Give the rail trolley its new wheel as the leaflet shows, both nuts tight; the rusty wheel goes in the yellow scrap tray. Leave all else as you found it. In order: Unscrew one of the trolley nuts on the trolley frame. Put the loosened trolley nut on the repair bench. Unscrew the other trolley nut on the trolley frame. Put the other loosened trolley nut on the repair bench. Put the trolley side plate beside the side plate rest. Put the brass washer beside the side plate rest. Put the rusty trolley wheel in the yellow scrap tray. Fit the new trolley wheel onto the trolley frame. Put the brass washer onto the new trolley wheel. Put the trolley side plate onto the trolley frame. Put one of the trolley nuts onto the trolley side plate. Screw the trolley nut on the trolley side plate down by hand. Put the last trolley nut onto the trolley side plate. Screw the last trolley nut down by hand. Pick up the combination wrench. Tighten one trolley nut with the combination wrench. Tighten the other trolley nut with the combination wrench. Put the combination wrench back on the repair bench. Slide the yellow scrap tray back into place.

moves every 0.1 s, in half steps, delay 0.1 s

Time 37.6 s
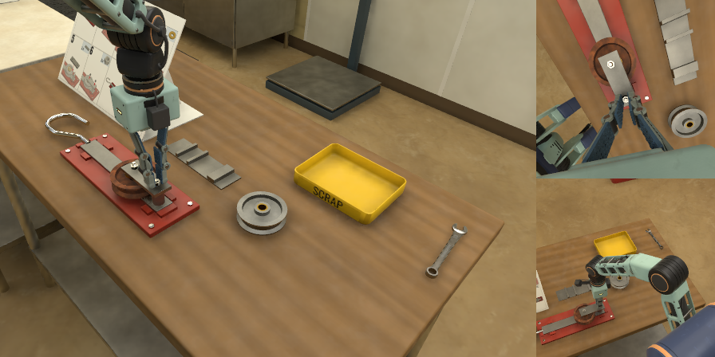C539 R458628413500600499569500572012e438508345

R504498502501386502500
R504498502501384502500
R504498502503384501500
R505498504503384501500e534508487
R505496504502386499500
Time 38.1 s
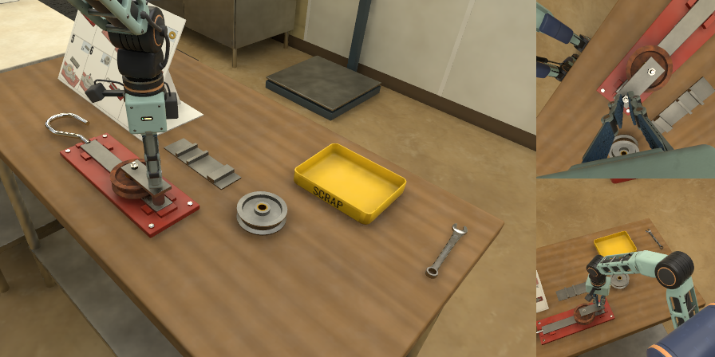C539 R458628412500600499457500590012e447509342

R503496505503382501500
R503496505503384501500
R504496507503384501500
R502496508503384501500e540514489
R502496508503386501500e541516488
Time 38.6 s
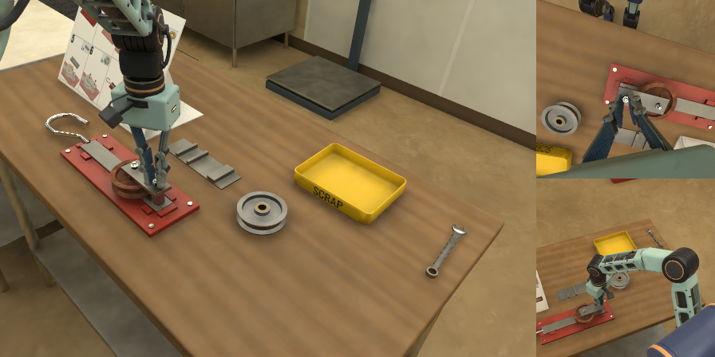C539 R458629412500600499400500502012e456512339

R501496506503384501500e539516487
R501496506504384500500
R500494507503384501500
R500494507503384501500
R500494507503384501500e543528487
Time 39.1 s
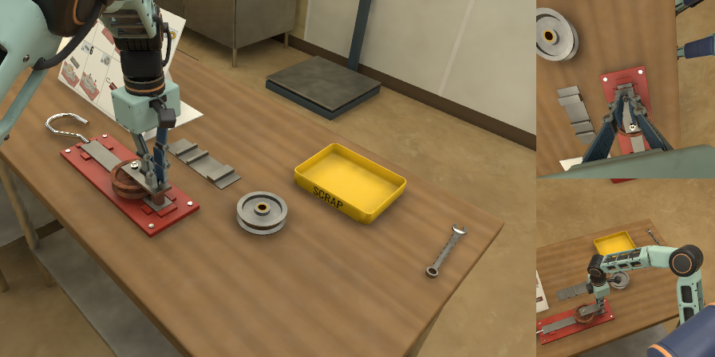C539 R458629412500600499454499411012e466517336

R500494507503384501500
R500492507503390501500
R500490504503428501500
R500492504
R500494504
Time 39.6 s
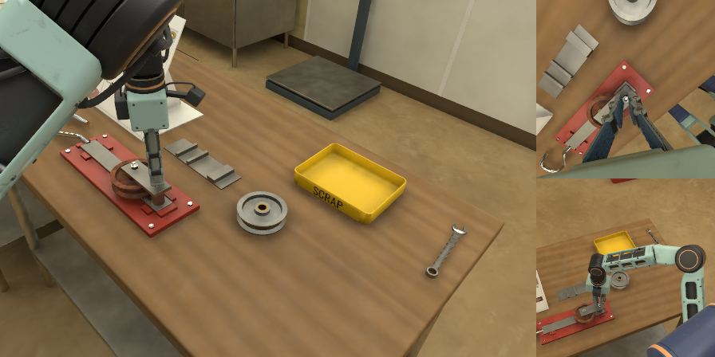C539 R458627413500600499528499404012e473523334

hold
hold
R500500500500500500500
R499500498
R499500498500504500500
R500496500500526500500
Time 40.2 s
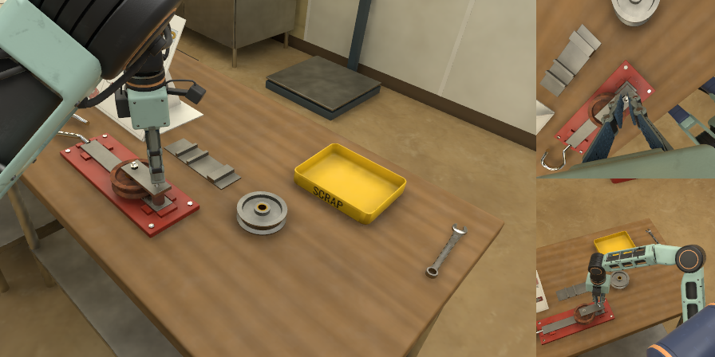C539 R458627413500600500528500404012e473523334

R501488502500554500500
R514480515498582501500e477484509
R530476531498600501500e480492521
R546488547498608501500e483506535
R554506557500610500500e488520546
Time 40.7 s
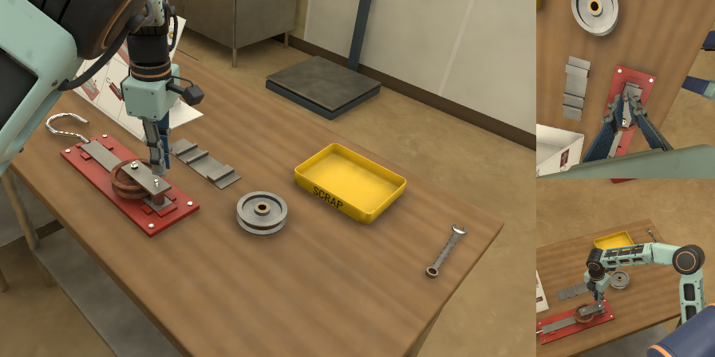C539 R463622418500600499460499408012e468520339

R549524552500610500500e491524549
R540536541501610497500e489522545
R526550529501608497500e488520539
R515562517501608497500e486518536
R507566508501598497500
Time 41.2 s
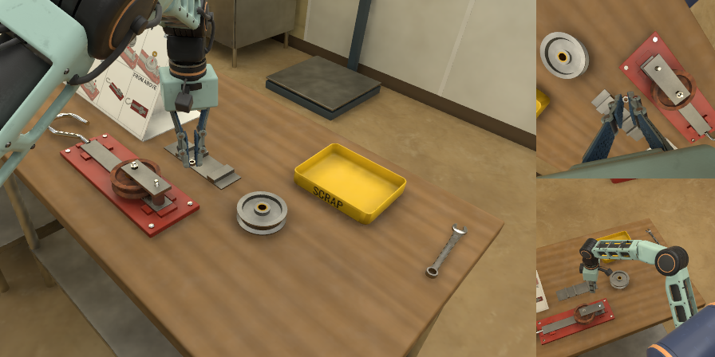C539 R474632429500600499401499489012e465527351

R501562502502582499500
R500546500500554500500
R502528499500526500500
R499514498500510500500
R499508498
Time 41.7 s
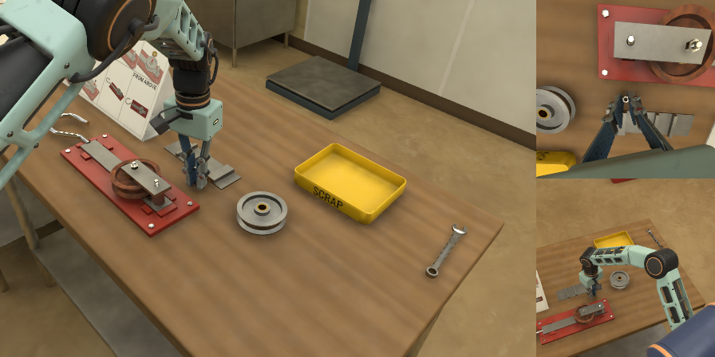C539 R475644430500600500410500543012e463530356

R500504500
hold
hold
R500500500500500500514
R500500500500500500512
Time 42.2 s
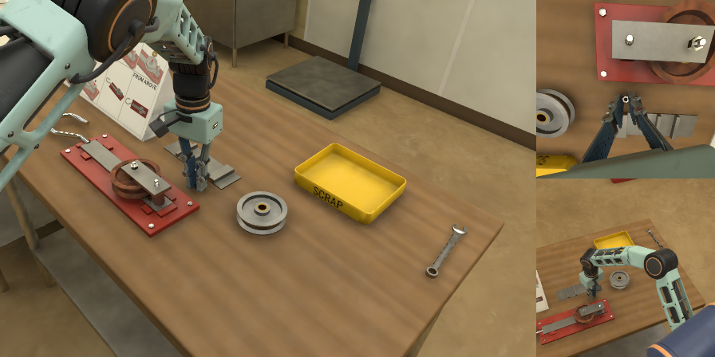C539 R475645430500600500410500543012e463530356

hold
hold
R500498500500504500500
R500480500500536500500
R500458500500572500500
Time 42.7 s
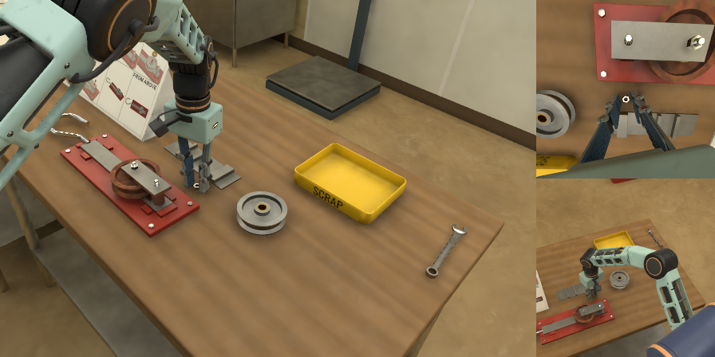C539 R475645430500600500412500547024e463530356

R496434500499596498500
R490424499499608498510e458458487
R477430497500610500500
R464442493498612501500
R444456491498614501500
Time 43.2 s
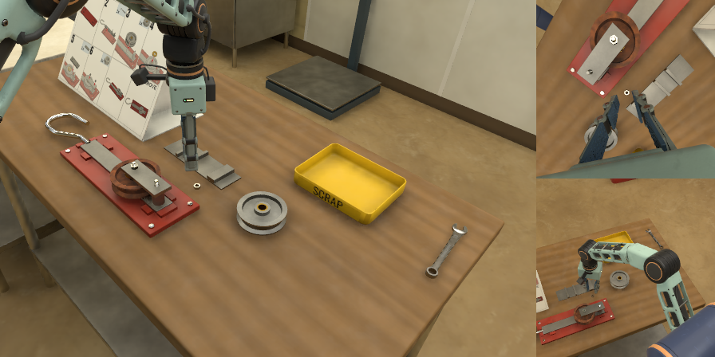C539 R471627429500600500488500599034e453520353

R428468491499614498500
R417480488499610498500
R412490488497606499500
R427498489498586501500
R447504492500562500500
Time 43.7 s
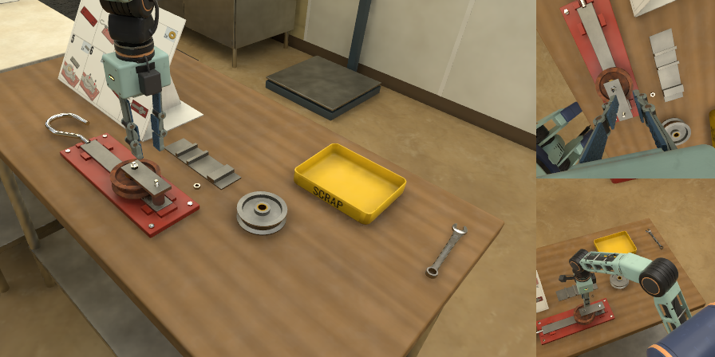C539 R448620427500600500583500556034e432510351

R472508495500534500500
R490508499498512501500
R500506500
hold
hold
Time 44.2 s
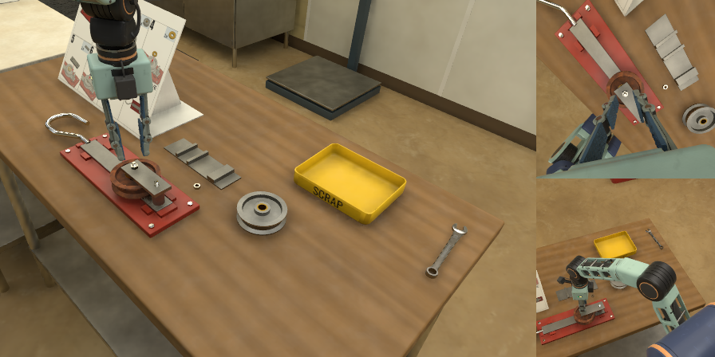C539 R445622426500600500591500542034e430510351

R500500500500500500490
R500506500500504500500
R500510500500506500500
R499512498500508500500
R499510498500508500500
R500510500502508499500
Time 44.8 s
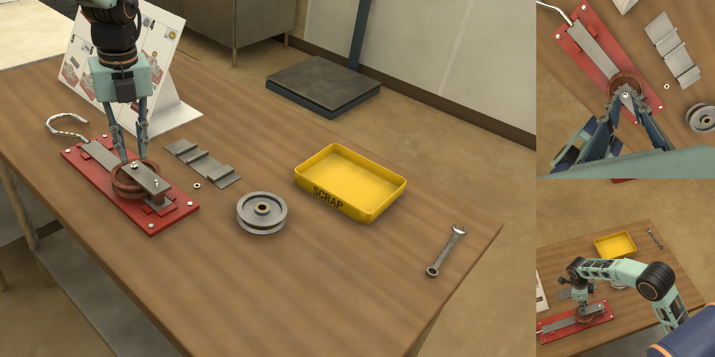C539 R445624426500600500593500537024e430510352

R500512500502508499500
R500510500500506500500
R500510500500504500500e509506504
R503512501
R502512499
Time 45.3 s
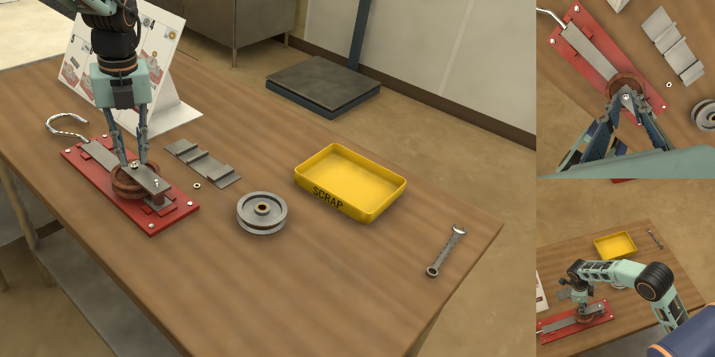C539 R445627426500600500595500532024e431511353

R500510500
R500510500
R500508500
R500508500
R500506500
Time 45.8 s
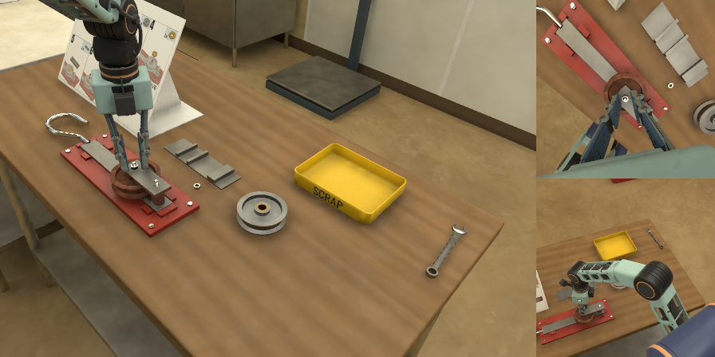C539 R445630426500600500595500532024e431512354

R500500500
hold
hold
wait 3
R500500500500500500476
hold
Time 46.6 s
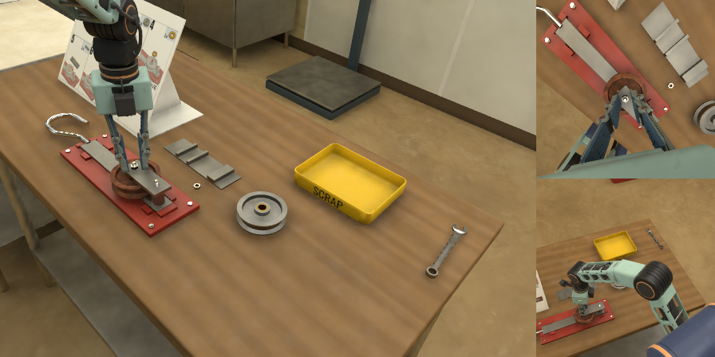C539 R445630426500600500595500532024e431512354

hold
hold
hold
hold
R500500500500498500500
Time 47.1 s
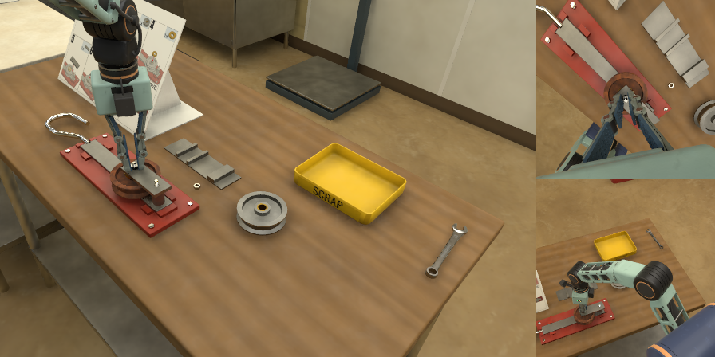C539 R445630426500600500595500532012e431512354

R501500502500486500500
R501500502500470500500
R501500502500452500500
R501500502500436500500
R501498502500412500500
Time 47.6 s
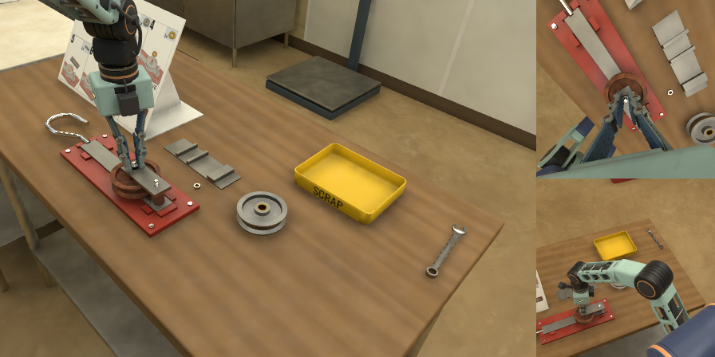C539 R445630426500600500582500557012e433512354

R501498502501394502500
R501498502501386502500
R501498502501386502500e537506492
R501498502501384502500
R501498502501384502500
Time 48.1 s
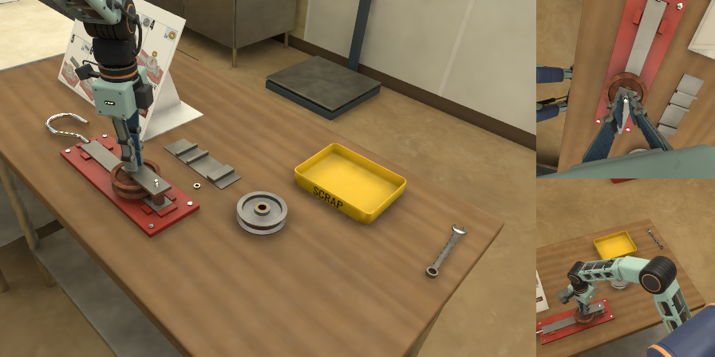C539 R444630426500600500495500600012e441513352

R502498503501384502500
R502496503501386502500
R502496503503386501500e537512492
R502496503503384501500
R502496503503384501500
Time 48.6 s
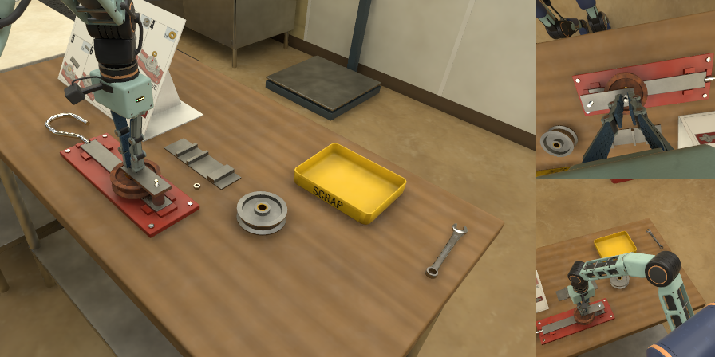C539 R444630426500600499414501552012e448516351

R502496503501384502500
R502496503501384502500e540520493
R502496503503386501500
R502494503503386501500
R502494503503386501500e541524495
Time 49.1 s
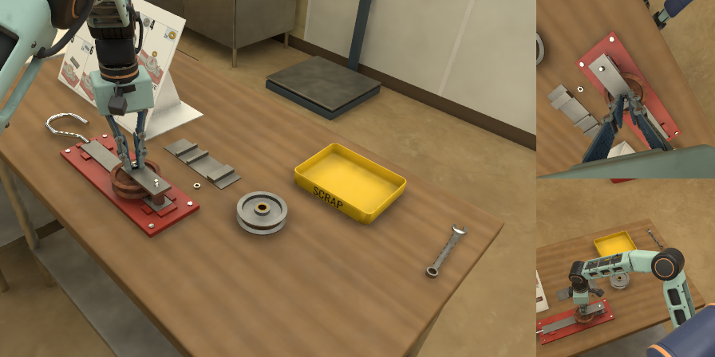C539 R444630425500600499421500439012e460521349

R502494503503384501500
R502494503503386501500
R503494505503384501500
R503494505502384499500e536532498
R503492505503384501500
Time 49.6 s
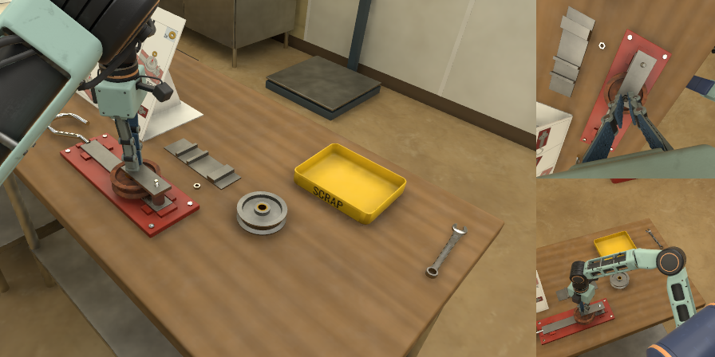C539 R444630425500600499507499400012e468527348

R503492505503398501500
R502492503503440501500
R502494503502480499500
hold
hold
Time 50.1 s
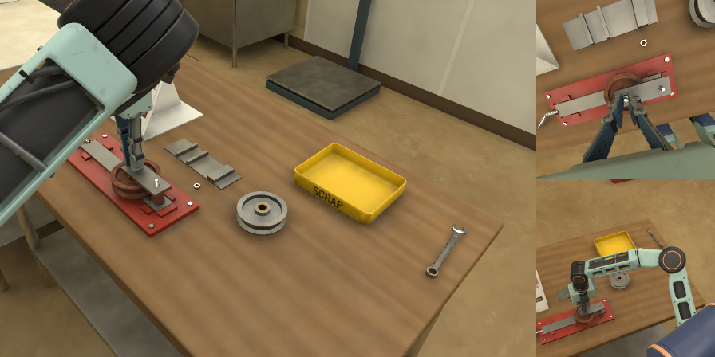C539 R444630425500600499571499429012e474533348

R500500500500500500500
hold
hold
hold
R500500500500500500514
R500500500500500500510
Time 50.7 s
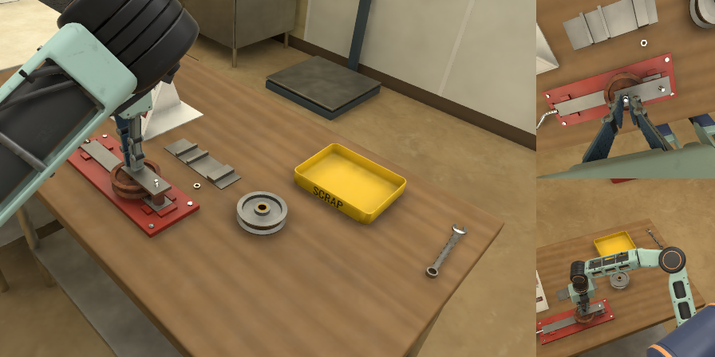C539 R444630425500600499571499429012e474533348

hold
R500500500
R500500500500506500500
R501496502502544499500
R502494503502588499500
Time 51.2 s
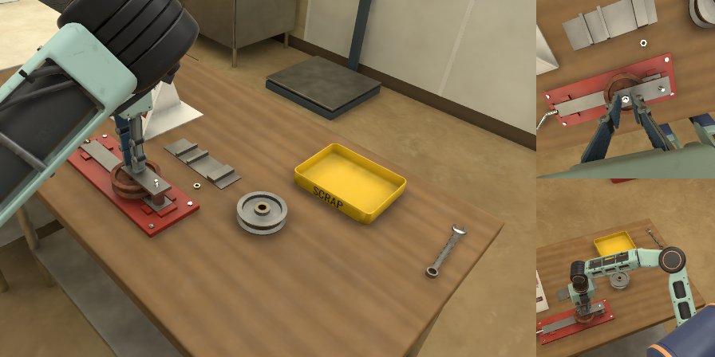C539 R444630426500600499566500425022e473532348

R500496500500608500500
R498500501498612501500e470474501
R498500501500614500500
R500500500500616500500
R499500498500614500500
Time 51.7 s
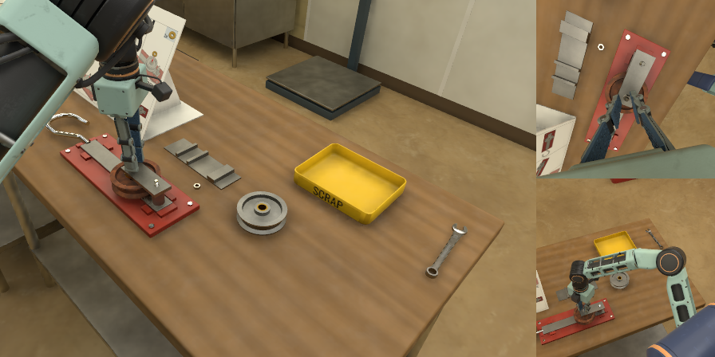C539 R445629426500600500469500405022e463523348

R500500500498614501500e468478505
R500500500498614501500
R500500500500614500500
R500500500499614498500e465482504
R499500498497612499500
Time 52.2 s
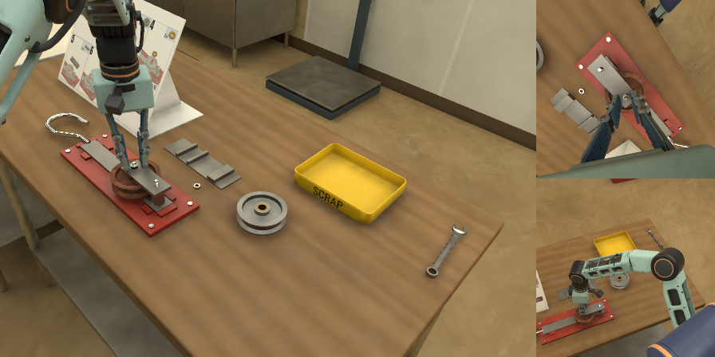C539 R445629426500600500401500484022e453517350

R500500500500614500500
R500500500500614500500
R499500498500612500500
R500502500500614500500e471492505
R500500500499614498500
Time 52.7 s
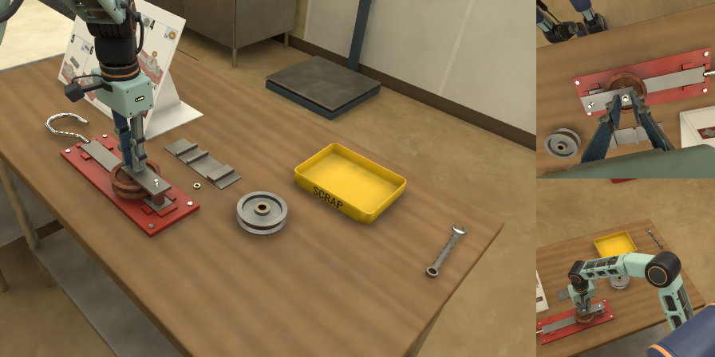C539 R445629426500600500440500580022e444514351

R500500500499614498500
R498500501500614500500
R500500500500614500500
R502500499499612498500e475496505
R500500500499614498500
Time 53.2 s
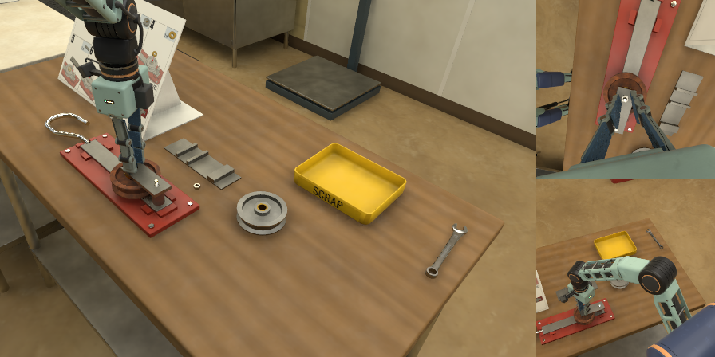C539 R445629426500600500533500594022e437512353

R499500498500614500500
R499500498500610500478
R500500500499570498500
R500500500499524498500
R500502500500504500500
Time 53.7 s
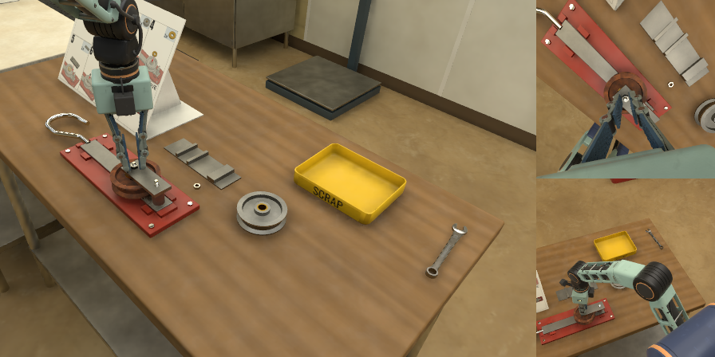C539 R445629426500600500597500526012e430512354

hold
hold
R500500500500494500500
R500500500500456500500
R500500500500412500500
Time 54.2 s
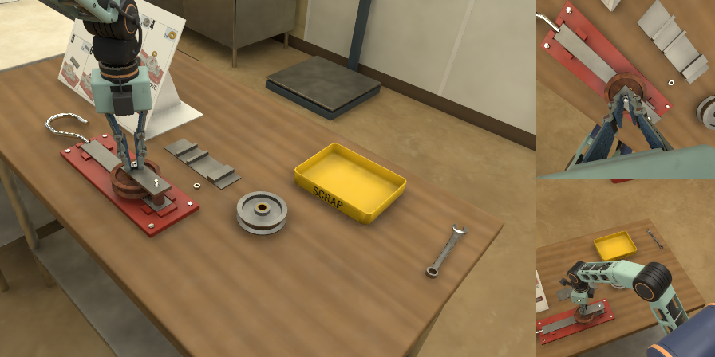C539 R445629426500600500595500532012e431512354

R501500502500390500500e533504493
R503500501501384502500
R503500501501386502500
R501500502501388502500
R501500502501386502500
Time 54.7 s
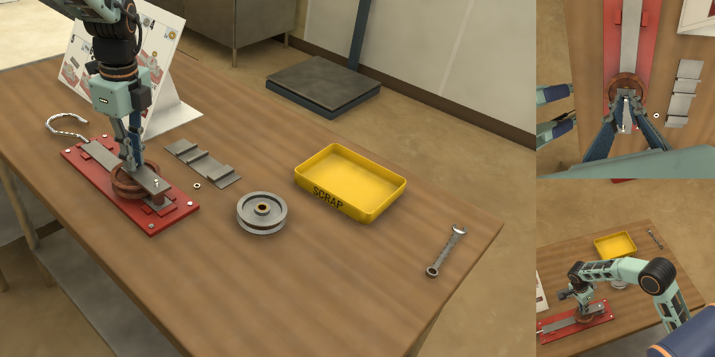C539 R444629426500600500520500598012e439513352

R501498502501386502500
R502498503501386502500e537508492
R502498503503386501500
R502498503503386501500
R502498503501388502500
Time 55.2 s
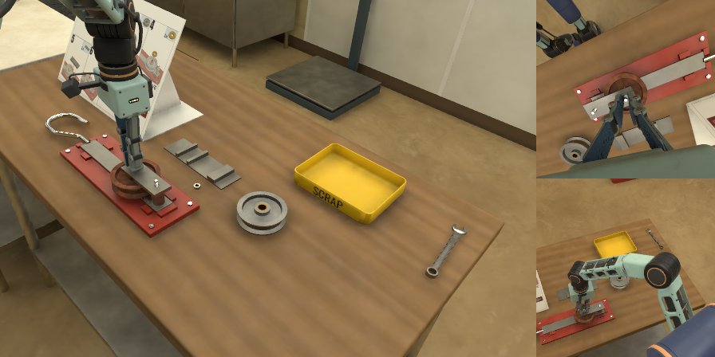C539 R444629426500600500422500563012e448515351

R502498503501386502500e538516494
R502496503503386501500
R502496503503386501500
R502496503503386501500e541520495
R500496504503386501500
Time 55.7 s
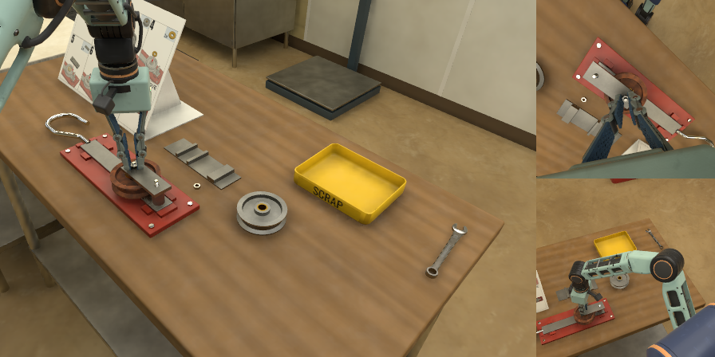C539 R445630425500600499408500461012e458520349

R500496504503386501500
R501496506501386502500
R501494506501386502500e539528496
R502494503503386501500
R502494503503386501500
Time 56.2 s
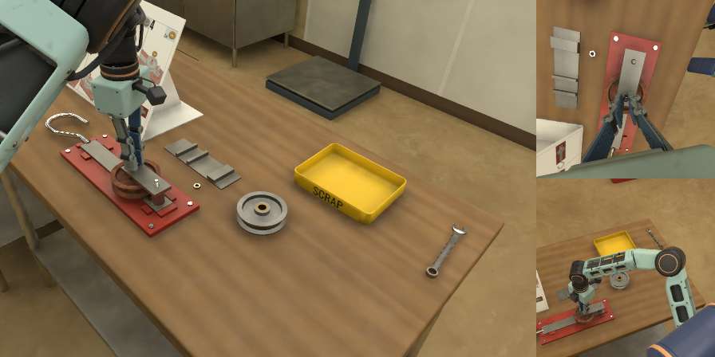C539 R445630426500600499493499400012e467527348

R502494503503388501500e535532496
R502494503503392501500
R502494503503430501500
R502494503502476499500
hold
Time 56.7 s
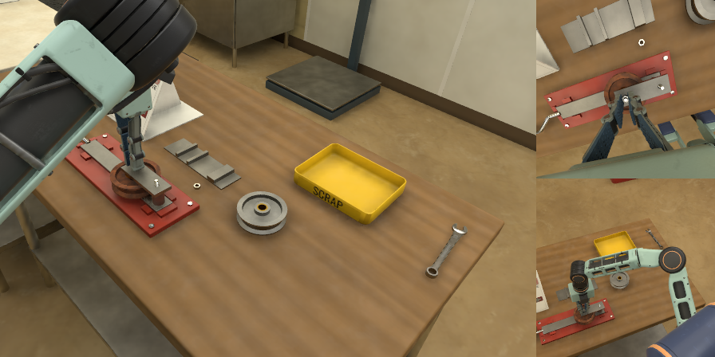C539 R444630426500600499571500429012e474533348

R502494503502500499500
hold
R500500500500500500500
hold
hold
hold
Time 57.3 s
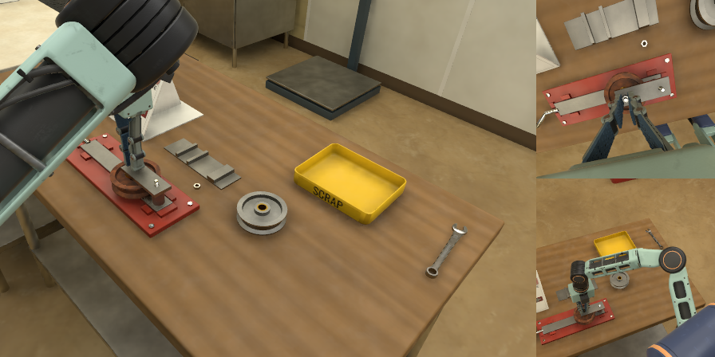C539 R444630425500600499571500430012e474533348

R500500500500502500514
R500500500500502500510
R500500500500500500500
hold
R500500500500502500500
R500498500500536500500
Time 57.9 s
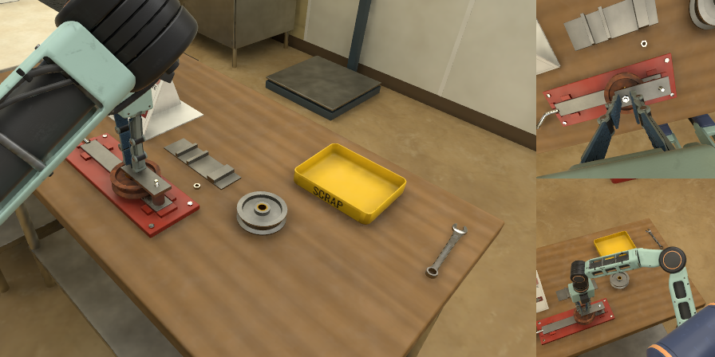C539 R444630426500600499571500430022e474533348

R501496502500582500500
R501496502500606500500
R499498503500612500500e469472502
R498500501500614500500
R500500500500614500500
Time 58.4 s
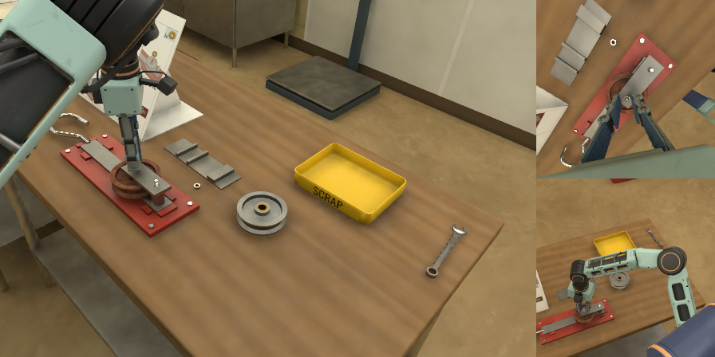C539 R445629426500600500505500400022e467526348

R499500498498612501500
R499500498498614501500e468480505
R500500500500614500500
R500500500499614498500
R500500500497614499500
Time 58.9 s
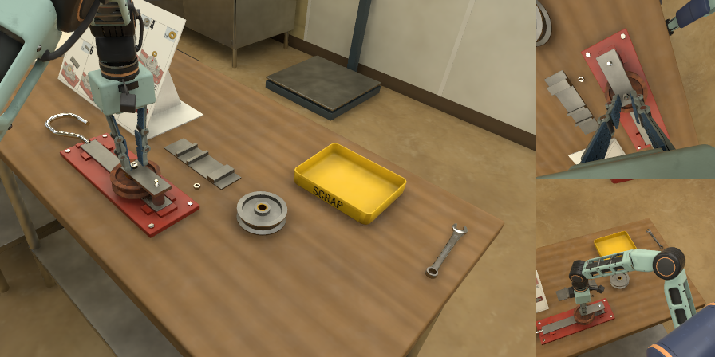C539 R445629426500600500409500459022e455518349

R500502500500614500500
R500500500500614500500e471486503
R499500498500612500500
R500500500500612500500
R500500500500614500500
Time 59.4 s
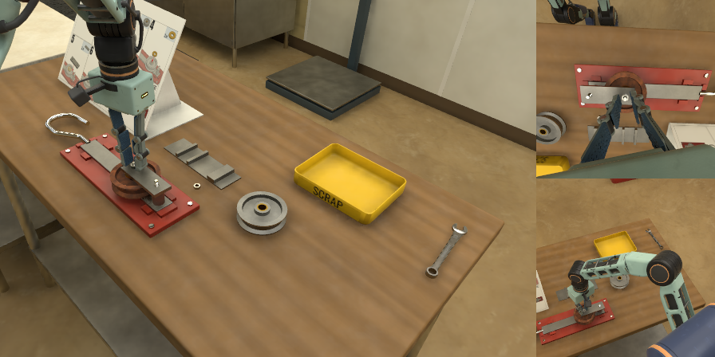C539 R445629426500600500421500562022e446514351

R500500500499614498500
R499502498497614499500
R500500500500614500500e475494505
R500500500500612500500
R500500500499614498500
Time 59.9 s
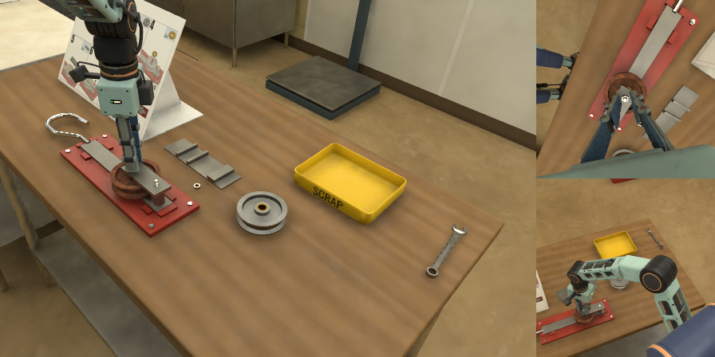C539 R445629426500600500518500598022e438512353

R500500500499614498500
R500500500499614498500
R502500499499612498478
R500500500500578500500
R500500500502534499500
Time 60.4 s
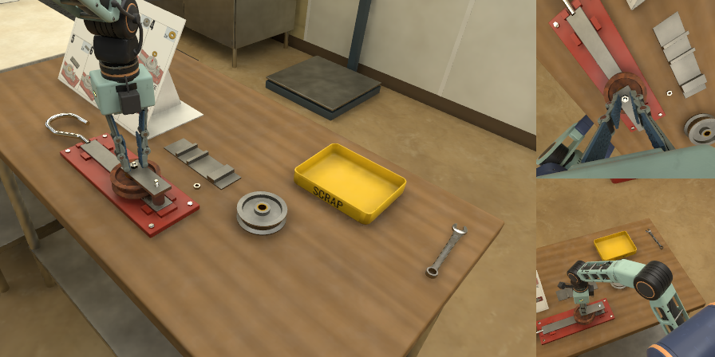C539 R445629426500600500594500533014e430512354

hold
hold
hold
R500500500500498500500
R500500500500464500500e517502497
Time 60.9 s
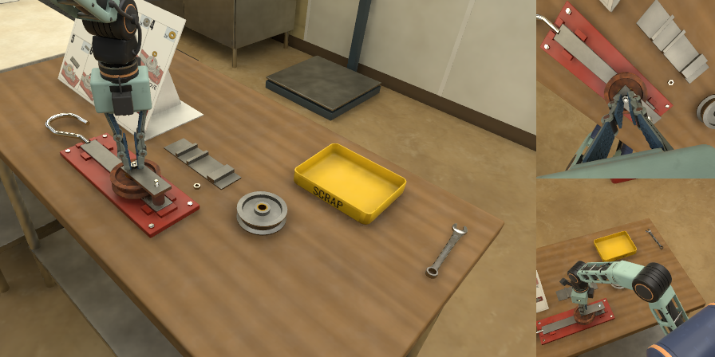C539 R445629426500600500597500525012e429511354

R500500500500418500500
R502498499500392500500
R503498501500388500500
R503498501501386502500
R503498501501386502500
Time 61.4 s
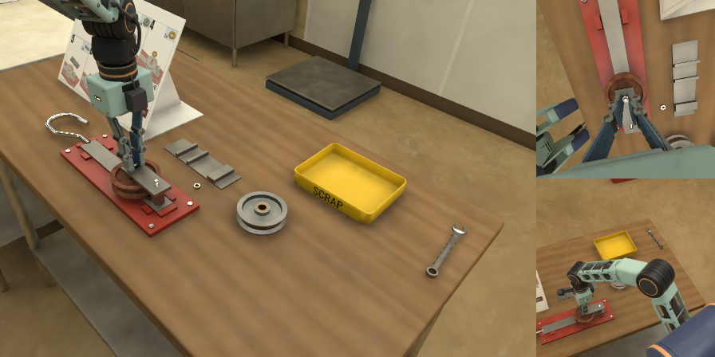C539 R444629426500600500545500589012e436512353

R503498501500386500500
R501498502500386500500e538508494
R502498503501386502500
R502498503501386502500
R502496503501386502500
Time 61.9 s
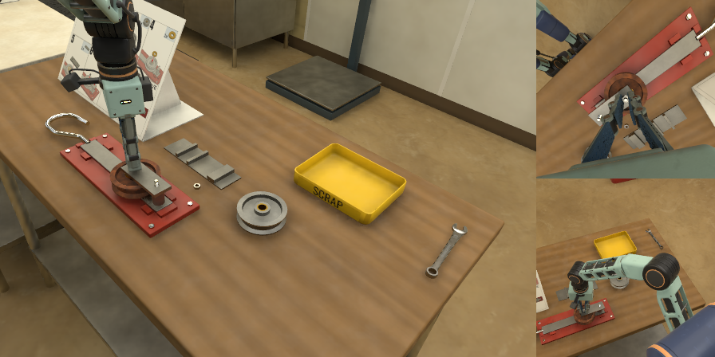C539 R444629426500600500441500581012e446514351

R502496503503388501500
R502496503503386501500
R502496503503386501500e538518494
R503496505503386501500
R501496506503386501500
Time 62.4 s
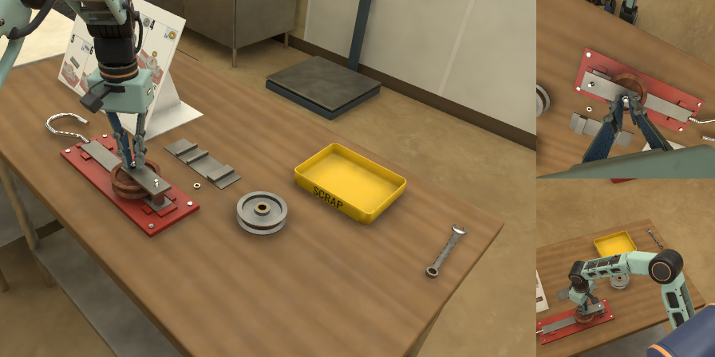C539 R445629425500600500401500486012e455518349

R501494506502386499500
R500494504503386501500e539522496
R500494504503386501500
R500494504503386501500
R500494504503386501500
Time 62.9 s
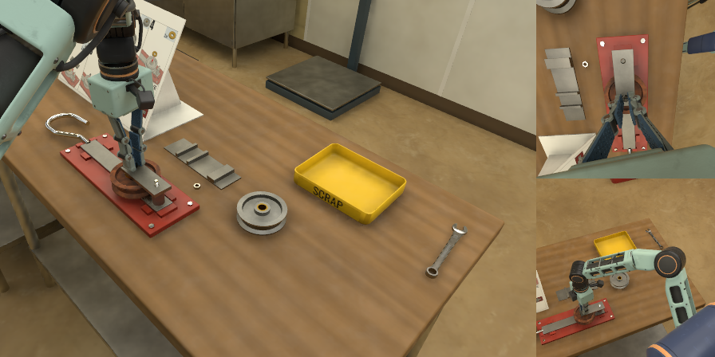C539 R445629425500600499467499406012e465524348

R502494503503388501500e537532497
R502494503503386501500
R502492503503388501500
R502492503502420499500
R502492503502466499500
